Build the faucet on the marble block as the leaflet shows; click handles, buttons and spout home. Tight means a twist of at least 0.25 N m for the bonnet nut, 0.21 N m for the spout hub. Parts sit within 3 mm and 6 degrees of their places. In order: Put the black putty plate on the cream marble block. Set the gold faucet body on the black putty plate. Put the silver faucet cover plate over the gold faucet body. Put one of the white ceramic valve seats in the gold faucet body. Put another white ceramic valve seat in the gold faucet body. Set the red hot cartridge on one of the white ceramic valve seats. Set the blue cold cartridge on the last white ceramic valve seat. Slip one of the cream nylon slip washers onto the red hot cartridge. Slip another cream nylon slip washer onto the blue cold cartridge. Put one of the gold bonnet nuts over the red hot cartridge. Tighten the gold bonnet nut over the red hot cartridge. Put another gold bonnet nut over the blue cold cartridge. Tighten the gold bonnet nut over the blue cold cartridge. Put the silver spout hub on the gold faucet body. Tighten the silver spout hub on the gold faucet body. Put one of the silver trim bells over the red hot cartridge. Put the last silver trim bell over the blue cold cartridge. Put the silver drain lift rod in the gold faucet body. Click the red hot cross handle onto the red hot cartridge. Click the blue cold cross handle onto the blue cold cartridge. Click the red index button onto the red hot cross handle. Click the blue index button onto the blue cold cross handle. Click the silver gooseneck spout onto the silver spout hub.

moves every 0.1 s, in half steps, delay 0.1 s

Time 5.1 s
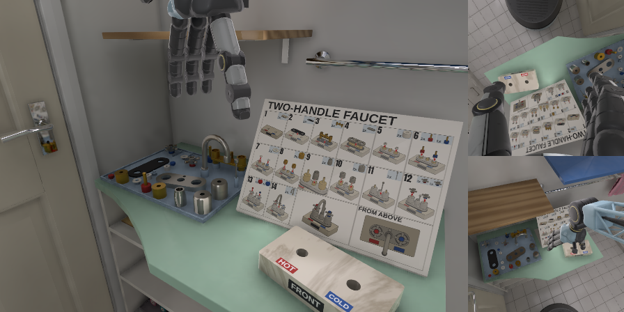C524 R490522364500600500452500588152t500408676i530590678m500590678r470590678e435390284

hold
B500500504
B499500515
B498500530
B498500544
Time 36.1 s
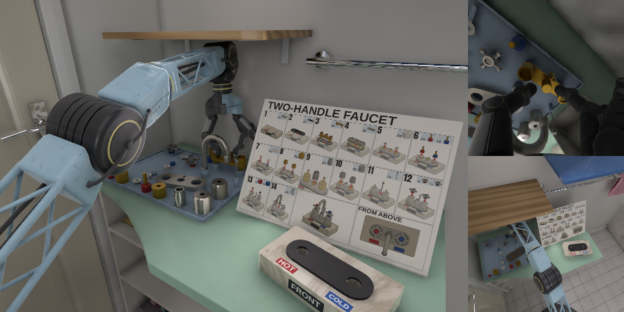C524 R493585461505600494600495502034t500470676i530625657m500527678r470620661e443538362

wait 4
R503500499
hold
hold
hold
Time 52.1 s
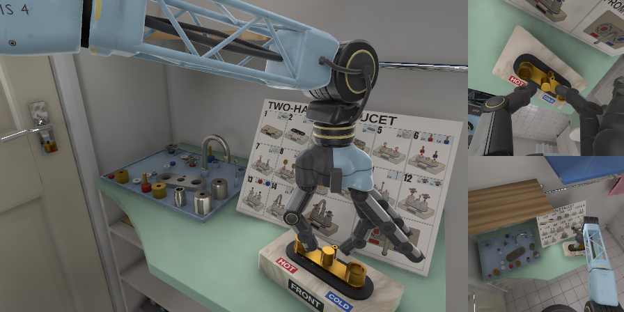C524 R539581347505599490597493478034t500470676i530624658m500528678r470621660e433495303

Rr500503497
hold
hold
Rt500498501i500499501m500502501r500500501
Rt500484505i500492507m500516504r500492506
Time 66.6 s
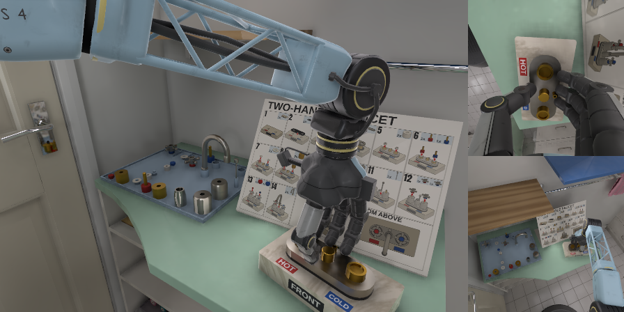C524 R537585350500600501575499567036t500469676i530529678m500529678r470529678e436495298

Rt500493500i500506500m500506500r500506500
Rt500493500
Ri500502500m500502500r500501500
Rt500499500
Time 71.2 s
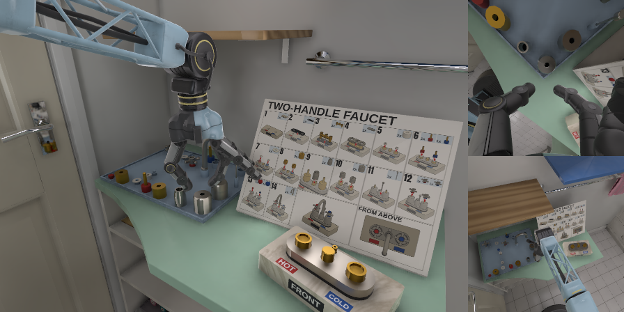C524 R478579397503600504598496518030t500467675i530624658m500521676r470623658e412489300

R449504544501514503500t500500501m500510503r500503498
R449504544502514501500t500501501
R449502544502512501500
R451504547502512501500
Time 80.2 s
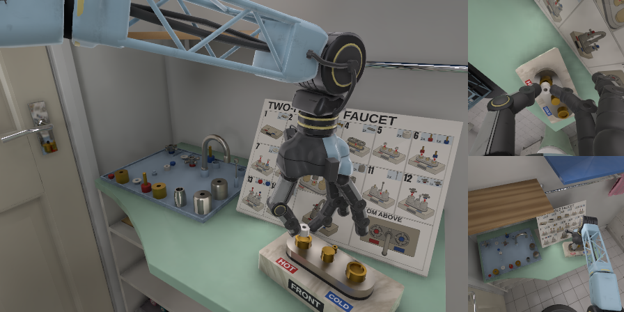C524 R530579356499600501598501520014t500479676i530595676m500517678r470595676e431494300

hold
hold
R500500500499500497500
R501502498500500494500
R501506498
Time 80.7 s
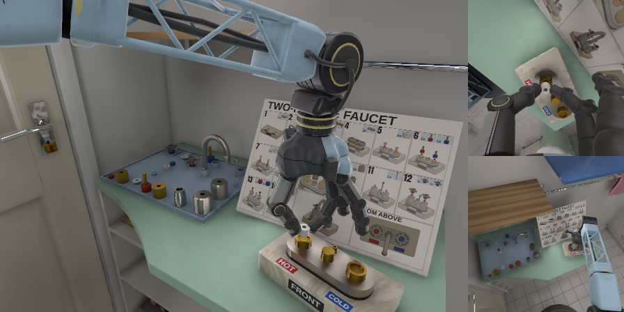C524 R530579356502600500598498520014t500479676i530595676m500517678r470595676e430493299

R501508498
R502510501
R500510500
R500512500
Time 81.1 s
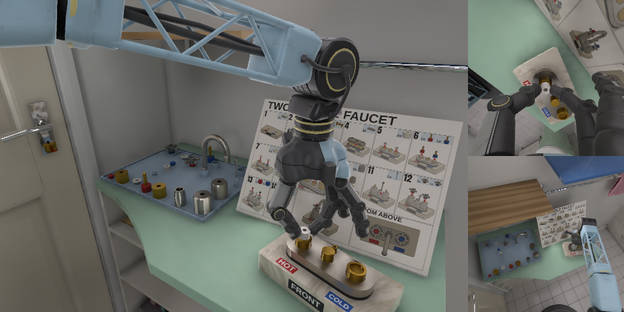C524 R531581356502600500598498520014t500479676i530595676m500517678r470595676e430493299

R500510500
hold
R500500500
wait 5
Rt500507497m500490496
Rt500502499m500496499
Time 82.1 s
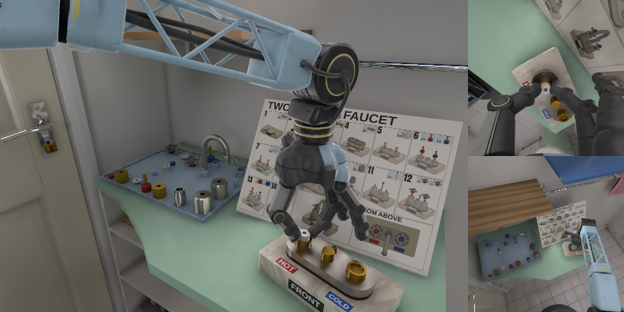C524 R531582356502600500598498520014t500479676i530595676m500517678r470595676e430493300

Rt500499500m500501500
hold
Rt500499500
Rt500499500m500500499
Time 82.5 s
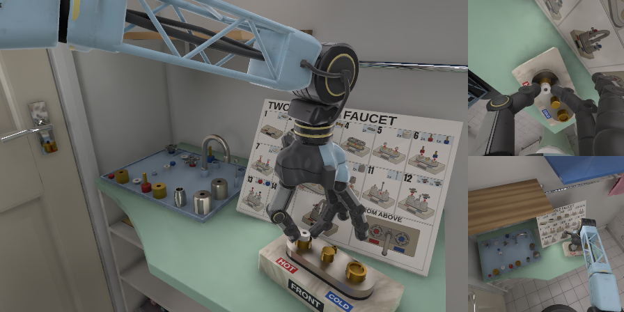C524 R531582356502600500598498520017t500478676i530595676m500519678r470595676e430493300

Rt500497500m500502500
Rt500492500i500510495m500508500r500510495
Rt500491500i500517491m500508500r500517491
Rt500495500i500519489m500506500r500520488
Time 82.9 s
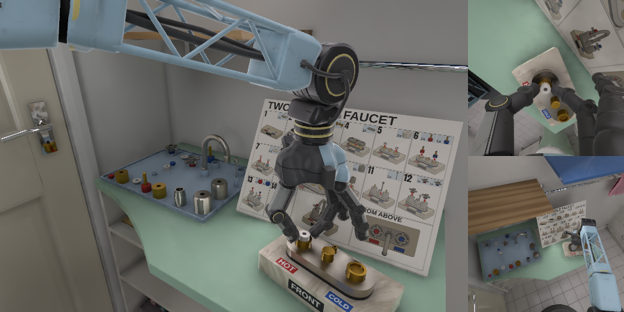C524 R531582356502600500598498520026t500473676i530600674m500523678r470600674e430493300

Rt500499500i500515489r500516489
Ri500511492r500512490
R500496500i500509492r500509493
R500482500i500507494r500506495
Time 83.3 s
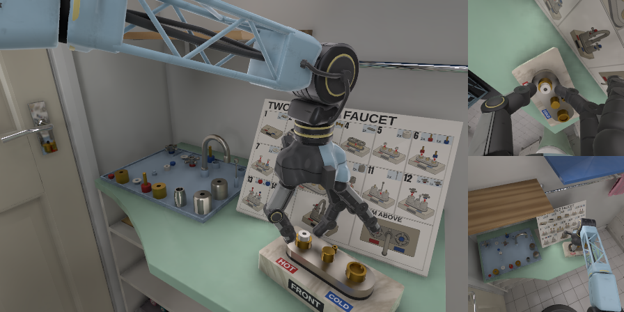C524 R531582356502600500598498520033t500470676i530618663m500527678r470618662e430493300

R497470503
R485470512500504500500
R474478527503508499500
R458488545503514499500
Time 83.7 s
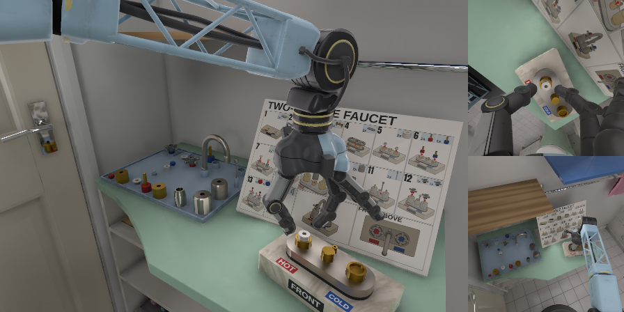C524 R529577358503600501598497518033t500470676i530624657m500527678r470624657e428492299

R442496561502520501500
R432502572502524501500
R428506577502526501500
R425508578502526501500
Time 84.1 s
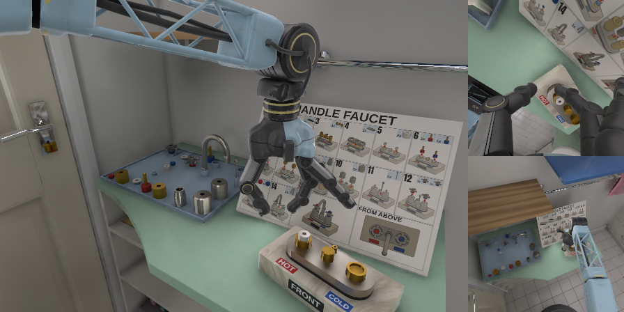C524 R518576369503600502600497505033t500470676i530624657m500527678r470624657e424491300

R425510578504524501500
R424510576504524501500
R424510576504526501500
R425512578504526501500
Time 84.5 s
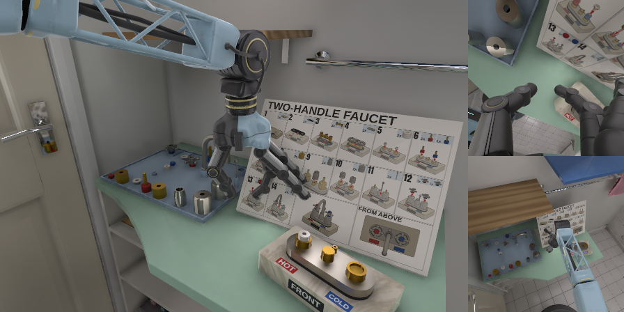C524 R499579388503600503598497482033t500470676i530624657m500527678r470624657e418491304

R425512578504526501500
R425514578502526501500
R427514579502524501500
R429516580504524501500
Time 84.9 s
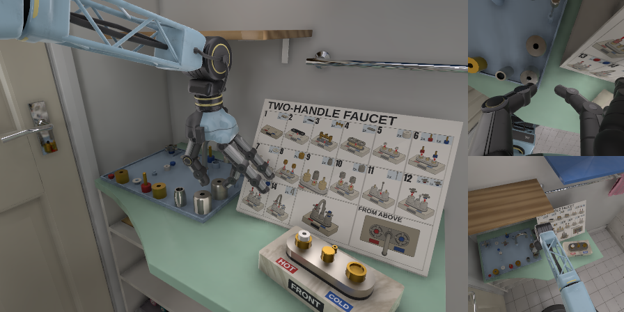C524 R483581405504600504593498463033t500470676i530624657m500527678r470624657e415493311

R431518580503524503500
R431518580501524503500
R432520583501524503500
R434518583502524501500
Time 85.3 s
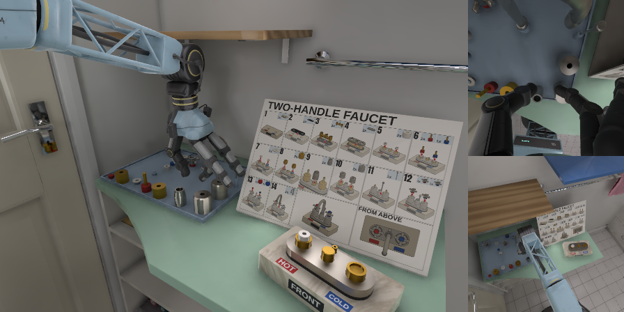C524 R468585423503600504584499446033t500470676i530624657m500527678r470624657e413496321

R437520587501524503500
R439518589501524503500
R443514589499524502500
R448508586499522504500
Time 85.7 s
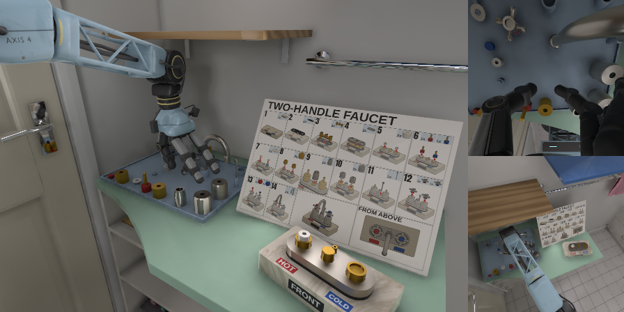C524 R456589439503600503574500433033t500470676i530624657m500527678r470624657e412501332

R454504580499518504500
R463498568499516502500
R470496558497514501500
R479500544499510502500
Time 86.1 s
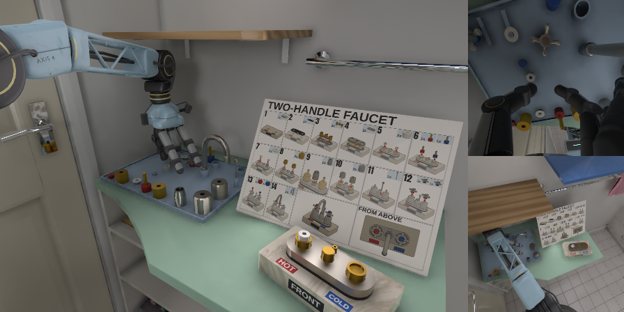C524 R445589458501600501562500422033t500470676i530624657m500527678r470624657e410513349

R486502529499506502500
R494500513
R498500506
hold
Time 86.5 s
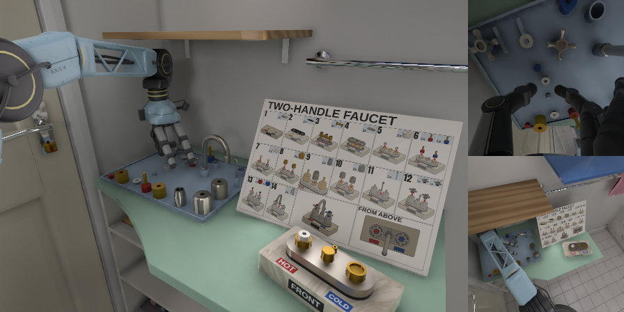C524 R442589464501600500559499419033t500470676i530624657m500527678r470624657e410516353

hold
hold
R501512498
R503524499
R502532501
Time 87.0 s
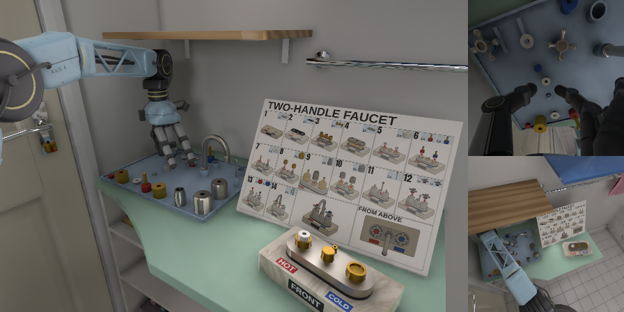C524 R442591463500600500559500419033t500470676i530624657m500527678r470624657e410516353

R500532500
R500528500502500501500
R501522498
R501514498
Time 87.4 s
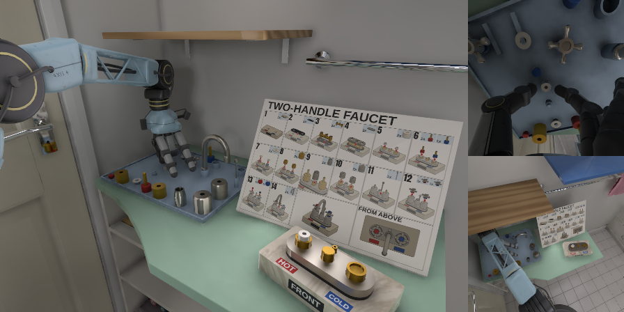C524 R442597464500600500559500419033t500470676i530624657m500527678r470624657e410516354

R500508500
hold
Rt500502500m500499500
Rt500505500m500496500
hold
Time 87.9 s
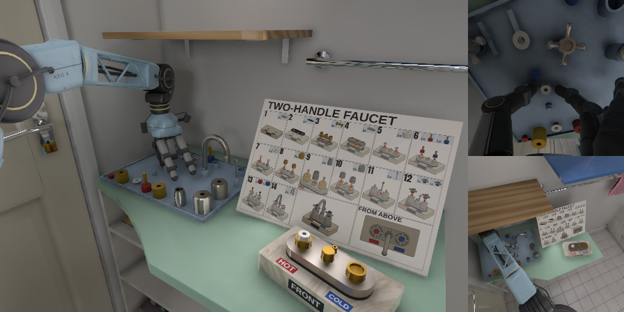C524 R443599464500600501559501419032t500471676i530624657m500527678r470624657e410516353

Rt500505500m500496500
Rt500505500m500496500
Rt500505500m500496500
Rt500505500m500496500
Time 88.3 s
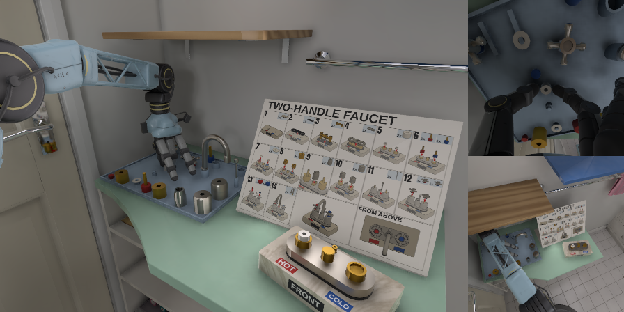C524 R443599464500600501559501419023t500475676i530624657m500521678r470624657e410516353

Rt500506500m500496501
Rt500506499m500496500
Rt500502499m500499499
Rt500504498i500498502m500493497r500498502
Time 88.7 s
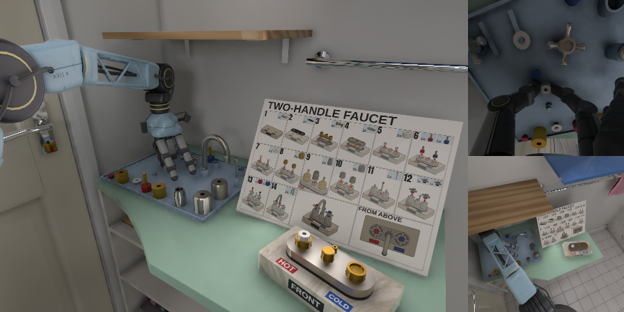C524 R442599464500600501559501419017t500479677i530624657m500519679r470624657e410516353

Rt500508497i500493506m500488495r500493506
Rt500510496m500485494
Ri500492506r500492506
Ri500492506m500487495r500492506
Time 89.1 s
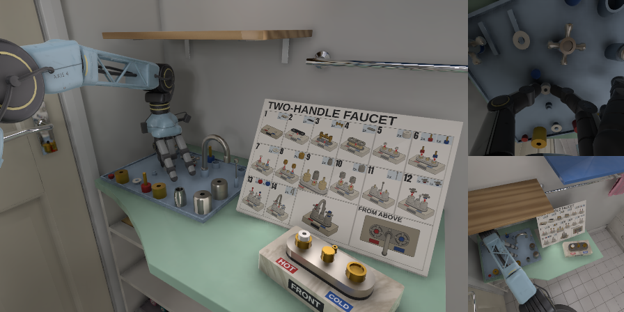C524 R443599464500600501559501419015t500479676i530618662m500517677r470618662e410516353

Ri500492506r500492506
Ri500492505r500492505
R501498498i500492505r500492505
R501486496i500492505r500492505
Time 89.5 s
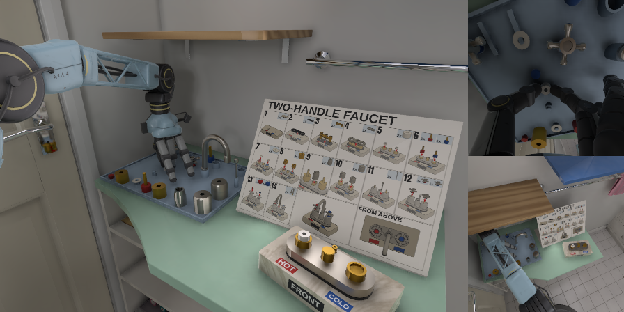C524 R443599464500600501559501419015t500480675i530608669m500517677r470608670e410516353

R505472491i500492505r500492504
R515466475501498498500i500493504r500494503
R527468456501496496500
R540470435499494496500r500496502
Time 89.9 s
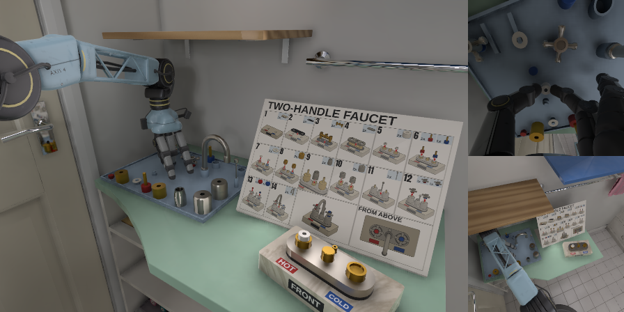C524 R445594460501600501560500420014t500480675i530599675m500517677r470600674e410512348

R551474422500494494500
R558478416502494494500
R556478413502492494500
R558482414499492496500i500498500r500498500
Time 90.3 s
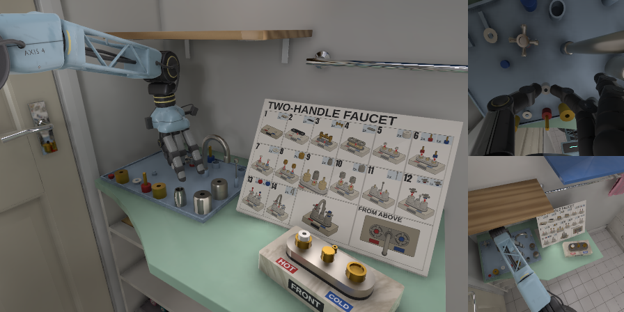C524 R456589443505600503564499423014t500480675i530598675m500517677r470596676e410502333

R558484416499494496500
R561484417499494497500i500498501r500499500
R562484415499494497500
R566486417499494497500
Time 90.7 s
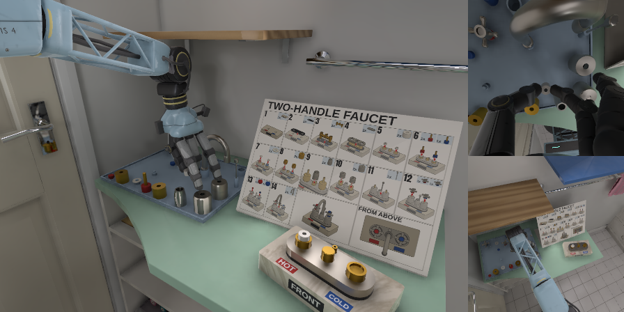C524 R469585425507600503568497426014t500480675i530596676m500517677r470594676e411495320

R565486418498494499500
R567486419497494501500
R567486419497494501500
R569488420497494501500
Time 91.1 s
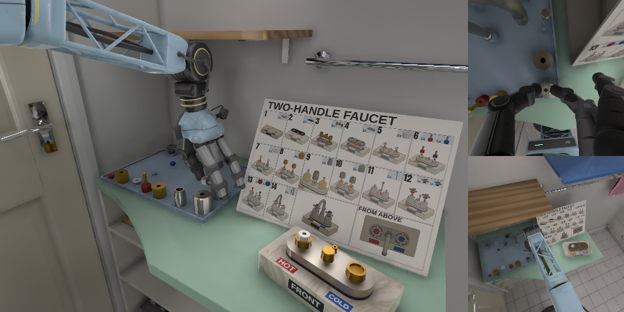C524 R482583409508600503571497429014t500480675i530596676m500517677r470594676e413493313

R571488420497494501500
R571488420499494502500
R570488422499494502500
R572488423497494501500
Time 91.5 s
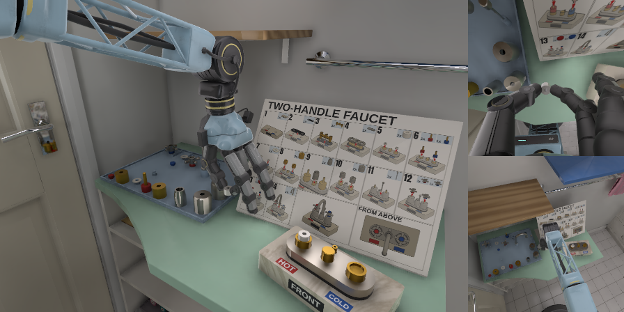C524 R499580389506600503575498433014t500480675i530596676m500517677r470594676e416491305

R572490423497494501500
R572490423497494501500
R572490423497494501500
R571492425497494501500
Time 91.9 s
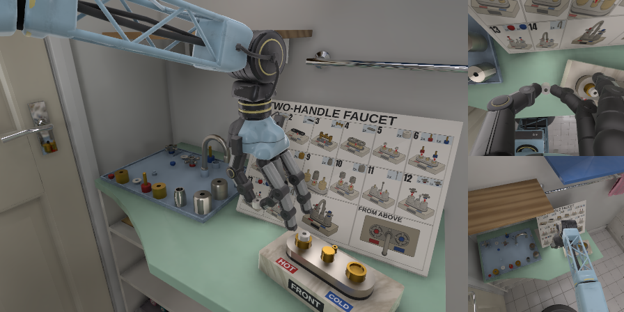C524 R514577372504600502578498437014t500480675i530596676m500517677r470594676e421491303

R572494423499494504500
R573496421499494504500
R572500423497494501500
R569498426497494501500
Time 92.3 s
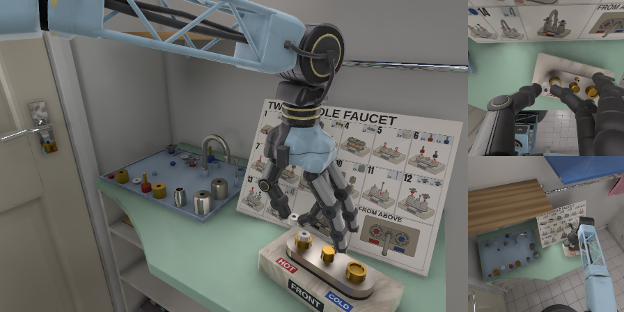C524 R528577358502600502580499441014t500480675i530596676m500517677r470594676e427493302

R568502430497496501500
R559506437497496501500
R546508450499496502500
R532512466
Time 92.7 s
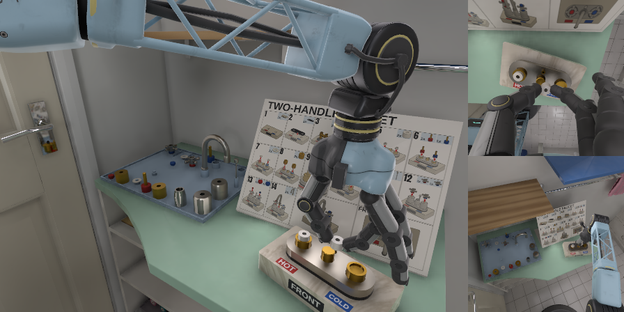C524 R544577341500600500583500444014t500480675i530596676m500517677r470594676e437496302

R520514477498498499500
R509508491
R503502497
hold
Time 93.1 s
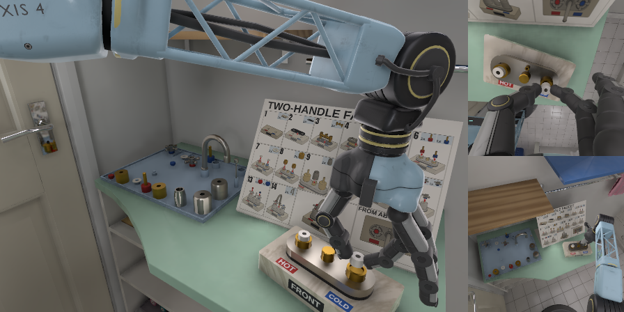C524 R548579337500600500584500445014t500480675i530596676m500517677r470594676e439497302

hold
hold
R500500500
R500502500501502498500
R499504497501502496500
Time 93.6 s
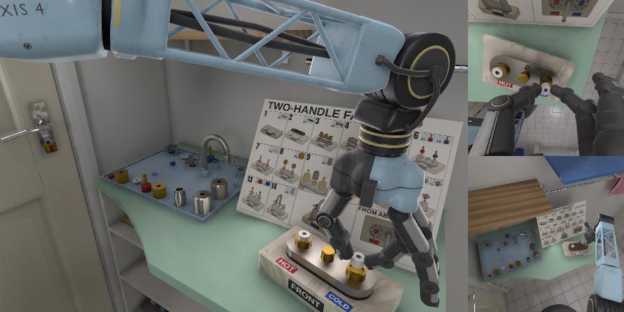C524 R548580337501600500583499445014t500480675i530596676m500517677r470594676e438497302

R499506497
R499510497501500498500
R500514500
R500512500
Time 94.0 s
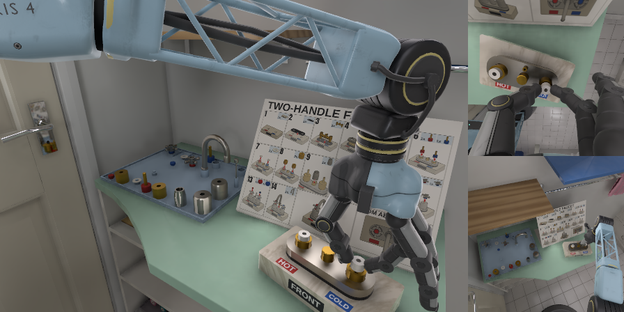C524 R547581337502600500583498444014t500480675i530596676m500517677r470594676e438496301

hold
R500504500
hold
hold
Rt500506498m500490496
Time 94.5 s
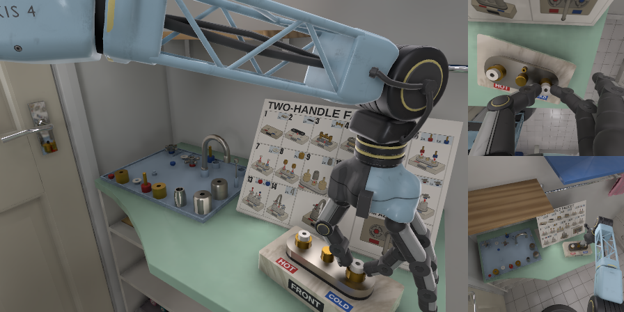C524 R548582337502600500583498444015t500480675i530596676m500517677r470594676e438496302

Rt500502499m500497499
Rt500499500m500501500
hold
Rt500499500
Rt500499500m500501500
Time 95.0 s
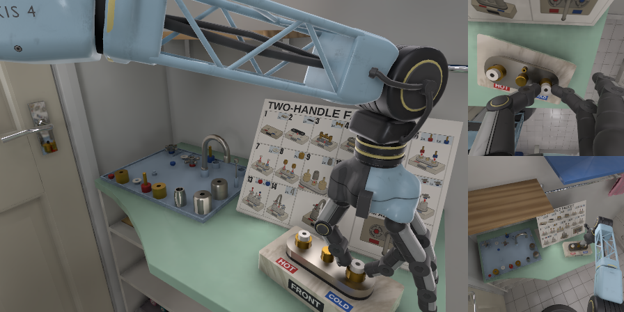C524 R547583337502600500583498445018t500478676i530596676m500519678r470594676e438496302

Rt500496500m500503500
Rt500492500i500511494m500508500r500511494
Rt500493500i500517490m500507500r500520489
Rt500496500i500520487r500520488
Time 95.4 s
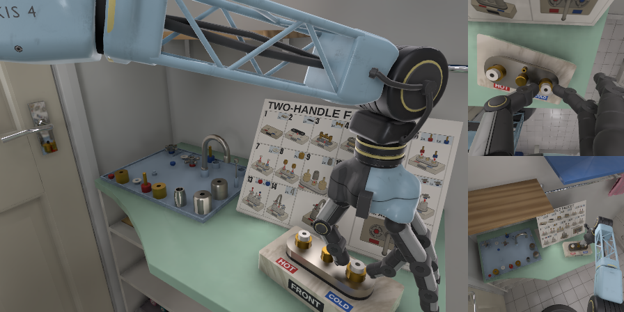C524 R547583337502600500583498444030t500472676i530604672m500525678r470604671e438496302

R500496500i500516489r500514491
R499482502i500512491r500511492
R497468503t500502500i500509493m500499500r500510493
R485468512500498500500t500505500m500496500
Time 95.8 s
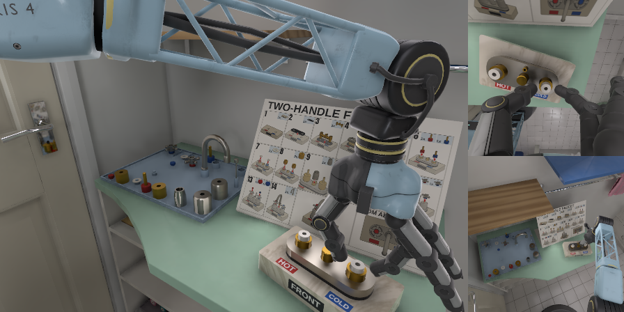C524 R547579337502600500583498444033t500471676i530622659m500527678r470622659e437496301

R471476524500496500500
R453484539500494500500t500504500m500496500
R439488549500492500500t500501500m500499500
R427494560500488500500t500504499i500498502m500494498r500499501
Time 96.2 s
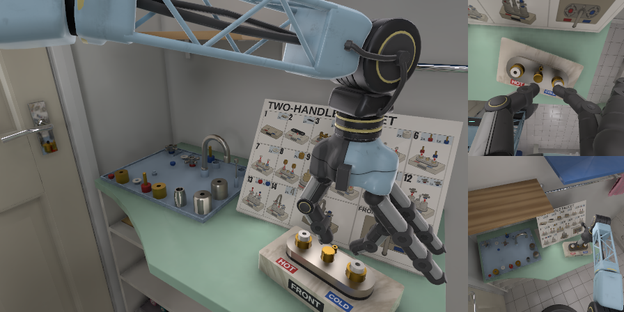C524 R538575345503600501586498448024t500476676i530625657m500523678r470624658e431493300

R421498566500488500500t500501500i500499500m500498500r500501499
R419498566500490500500t500503499i500499501m500496499r500500499
R419500566500488500500t500500501i500501499m500502501r500501499
R418500568500488500500t500501500m500499500
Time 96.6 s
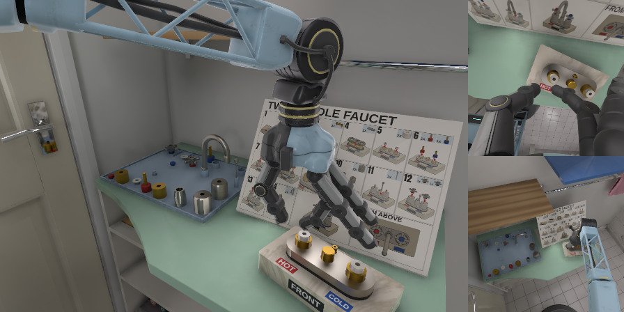C524 R520575359503600501590497456019t500478675i530622659m500520677r470621660e421490298

R420502568500488500500t500505499i500499500m500493498r500501499
R421500566500488500500t500499500i500503497m500501501r500504496
R421502566500490500500i500505496
R420502568500490500500i500505496
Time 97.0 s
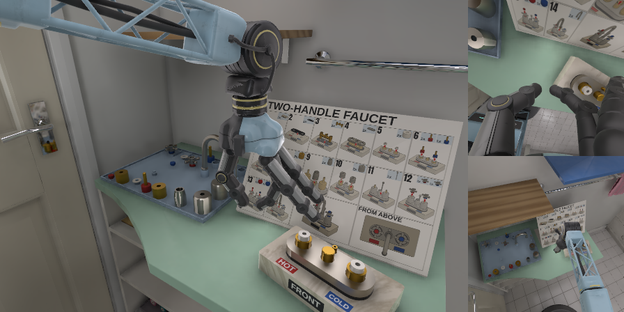C524 R503575374504600500593496464018t500478675i530621660m500519678r470621660e415489298

R419502566500488500500i500503497
R420502564500488500500r500503497
R419504566500488500500i500501499
R420504568500488500500i500504497
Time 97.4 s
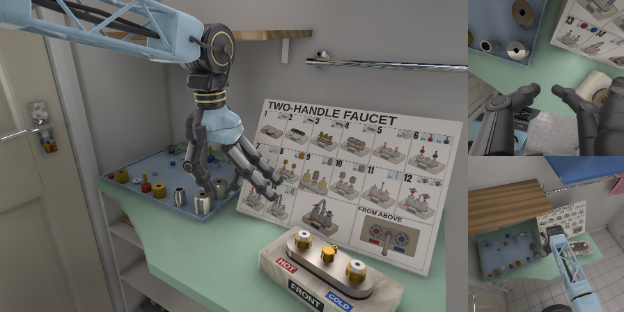C524 R485576388505600500596495472021t500477675i530622660m500521678r470620661e411489299

R421502566500488500500r500503497
R421502566500490500500i500502498
R419504566500490500500r500503497
R419504566500488500500r500503497
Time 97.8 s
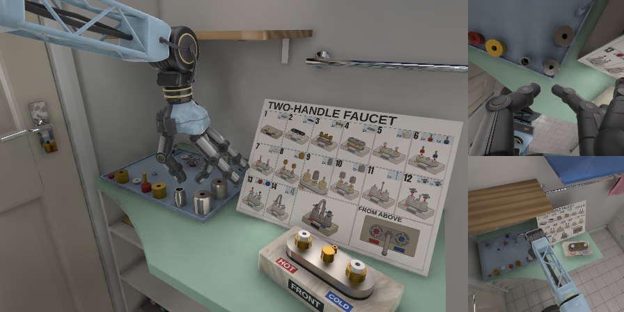C524 R468577403506600500598494480021t500477675i530625656m500521678r470619662e408489303

R419506566500488500500r500503497
R420506568500488500500r500507494
R421506566500488500500
R424508563502490501500r500508493
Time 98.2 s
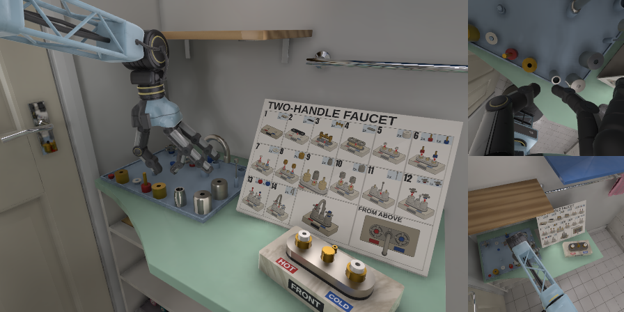C524 R451578417506600500599494489021t500477675i530625657m500521678r470622660e407491310

R427510560502490501500r500503497
R439512551500492500500
R451516540500494500500
R468520525502496501500
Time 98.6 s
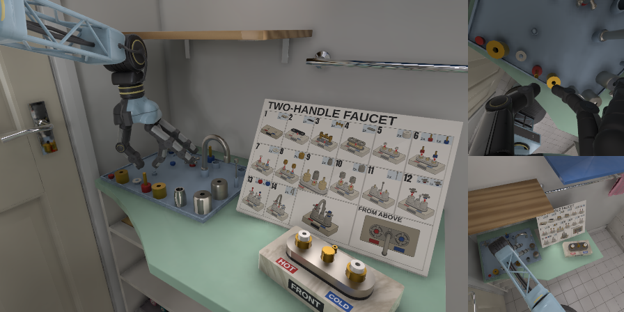C524 R438580427507600500600493495021t500477675i530625657m500521678r470624657e405493316

R483522513502496501500
R494514504
hold
R500498500
